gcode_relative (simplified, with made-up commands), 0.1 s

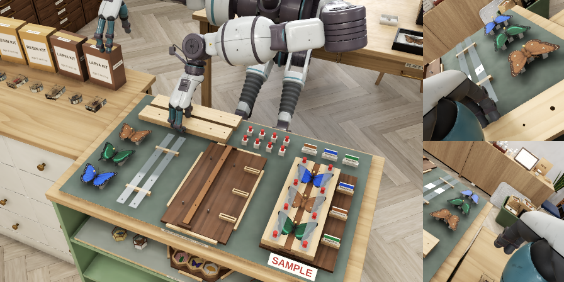R 541 -428 233, 0 0 -100, 100 0 0, 119, tips 21 -14 152, 30 130 154, 6 130 155. L 651 -131 47, -13 0 -99, -99 2 13, 43, tips 21 -30 153, 34 -93 155, 9 -93 154. Base. Camera 1681 392 988, -69 -28 -67, -38 93 0

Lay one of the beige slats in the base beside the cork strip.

T2 G91 G1 X2.5 Y2.1 Z7.9 A-0.2 B0.0 C-1.7 S28.3
